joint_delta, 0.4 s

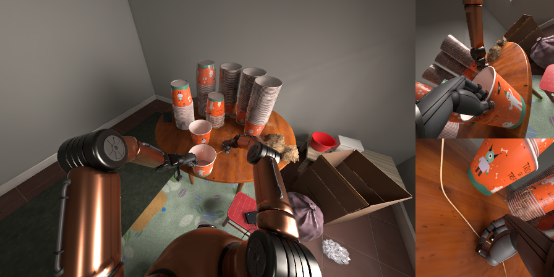R joints 28 81 7 45 9 19 -58, 660 -326 717, 1 0 -100, 97 25 0, 0, tips 15 34 90, 16 43 91, 5 36 60, -9 34 54. L joints -13 57 -6 104 -77 -30 22, 497 -68 863, 11 -24 -96, -38 89 -27, 0, tips 13 -34 104, 18 -45 105, 3 -41 105, -11 -39 102. Torso joints 119. Camera 58 -22 1514, 67 -19 -71, -27 -96 0

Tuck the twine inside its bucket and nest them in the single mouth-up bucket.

R500498499506500499501500t501503498i500496498m500500494r500500496 L500500500499499500501500t499493498i500506498m500501499r500502499
